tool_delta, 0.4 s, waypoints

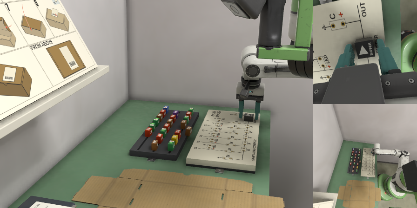R 340 508 1466, 5 98 20, 97 0 -26, 46. Base. Camera 530, 0 30 95, 100 0 0

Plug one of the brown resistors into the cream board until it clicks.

R500495478500499500483 B500500500
